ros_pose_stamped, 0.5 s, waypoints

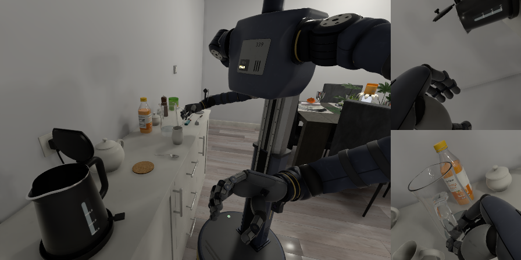R 123 -485 132, 77 43 -47, 49 -87 1, 6, tips 15 37 123, 17 53 124, 3 63 124, -13 67 121, -28 57 109. L 478 319 221, 90 42 -14, -44 86 -26, 46, tips 15 -16 124, 21 -78 125, 4 -77 125, -12 -78 122, -28 -80 109. Camera 660 476 498, -50 -77 -39, -85 53 2
right_pose: {position: {x: 0.1233, y: -0.4847, z: 0.1320}, orientation: {x: -0.830, y: -0.221, z: -0.498, w: 0.125}}
right_gripper: {position: 0.0057}
right_thumb: {thumb_x: 0.0145, thumb_y: 0.0373, thumb_z: 0.1234}
right_index: {index_x: 0.0170, index_y: 0.0529, index_z: 0.1243}
right_middle: {middle_x: 0.0035, middle_y: 0.0631, middle_z: 0.1238}
right_ring: {ring_x: -0.0133, ring_y: 0.0671, ring_z: 0.1211}
right_little: {little_x: -0.0280, little_y: 0.0572, little_z: 0.1092}
left_pose: {position: {x: 0.4779, y: 0.3189, z: 0.2208}, orientation: {x: -0.257, y: 0.710, z: 0.056, w: 0.654}}
left_gripper: {position: 0.0462}
left_thumb: {thumb_x: 0.0154, thumb_y: -0.0162, thumb_z: 0.1244}
left_index: {index_x: 0.0205, index_y: -0.0775, index_z: 0.1253}
left_middle: {middle_x: 0.0039, middle_y: -0.0773, middle_z: 0.1251}
left_ring: {ring_x: -0.0125, ring_y: -0.0778, ring_z: 0.1218}
left_little: {little_x: -0.0278, little_y: -0.0796, little_z: 0.1094}

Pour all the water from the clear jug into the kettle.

right_pose: {position: {x: 0.1247, y: -0.4832, z: 0.1303}, orientation: {x: -0.827, y: -0.219, z: -0.500, w: 0.132}}
right_gripper: {position: 0.0062}
right_thumb: {thumb_x: 0.0144, thumb_y: 0.0360, thumb_z: 0.1235}
right_index: {index_x: 0.0163, index_y: 0.0540, index_z: 0.1244}
right_middle: {middle_x: 0.0035, middle_y: 0.0652, middle_z: 0.1239}
right_ring: {ring_x: -0.0133, ring_y: 0.0691, ring_z: 0.1211}
right_little: {little_x: -0.0280, little_y: 0.0592, little_z: 0.1092}
left_pose: {position: {x: 0.4783, y: 0.3187, z: 0.2212}, orientation: {x: -0.257, y: 0.709, z: 0.056, w: 0.654}}
left_gripper: {position: 0.0463}
left_thumb: {thumb_x: 0.0155, thumb_y: -0.0163, thumb_z: 0.1244}
left_middle: {middle_x: 0.0039, middle_y: -0.0769, middle_z: 0.1249}
left_ring: {ring_x: -0.0124, ring_y: -0.0779, ring_z: 0.1218}
left_little: {little_x: -0.0283, little_y: -0.0796, little_z: 0.1093}
